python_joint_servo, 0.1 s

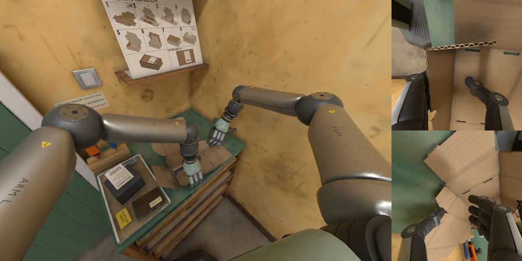R joints 96 43 -111 68 -62 38 -45, 630 -259 926, -3 51 -86, -97 19 15, 45, tips 0 -32 145, 23 31 147, 0 31 146, -23 31 147. L joints 99 -8 -116 84 -63 14 19, 465 -97 861, -5 -1 -100, 96 28 -5, 32, tips 0 25 144, 23 -24 147, 0 -24 147, -23 -24 146. Torso joints 732. Base. Head -16 41. Camera 137 -26 1467, 72 -21 -66, -28 -96 0
right.servo_j([1.675, 0.747, -1.932, 1.182, -1.078, 0.663, -0.788])
right.gripper.move(0.045)
right.move_thumb(0.000, -0.032, 0.145)
right.move_index(0.023, 0.031, 0.147)
right.move_middle(0.000, 0.031, 0.146)
right.move_ring(-0.023, 0.031, 0.147)
left.servo_j([1.734, -0.132, -2.029, 1.470, -1.093, 0.248, 0.330])
left.gripper.move(0.032)
left.move_thumb(0.000, 0.025, 0.144)
left.move_index(0.023, -0.024, 0.147)
left.move_middle(0.000, -0.024, 0.147)
left.move_ring(-0.023, -0.024, 0.146)
torso.move(0.732)
base.move(0.000, 0.000, 0.000)
head.move(-0.279, 0.714)

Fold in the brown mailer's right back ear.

right.servo_j([1.600, 0.665, -1.941, 0.963, -1.051, 0.808, -0.800])
right.move_thumb(0.000, -0.033, 0.145)
right.move_ring(-0.023, 0.030, 0.147)
left.servo_j([1.719, -0.137, -2.040, 1.454, -1.084, 0.242, 0.321])
left.move_thumb(0.000, 0.026, 0.145)
